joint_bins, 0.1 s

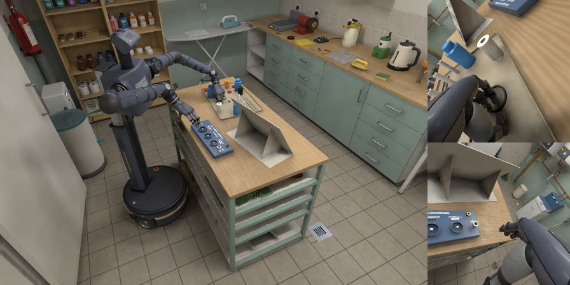R joints 129 48 -119 130 72 -68 85, 470 -161 1105, 0 0 -100, 100 0 0, 96, tips 15 -12 123, 21 106 124, 4 106 125, -13 107 122, -28 104 102. L joints 11 81 -33 83 122 -50 -74, 438 492 853, 0 0 -100, -64 77 0, 6, tips 17 -32 106, 18 -63 108, 7 -43 74, -10 -40 66, -22 -39 59. Torso joints 730. Base. Camera 994 -1260 1930, -26 73 -63, 96 29 -5

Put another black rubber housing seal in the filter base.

128 128 128 128 128 128 128 255 128 128 128 128 128 128 128 128 128 128 128 128 128 128 128 128 128 128 127 128 128 128 1 128 128 128 128 128 128 128 128 128 128 128 128 128 128 128 128 128 128 128
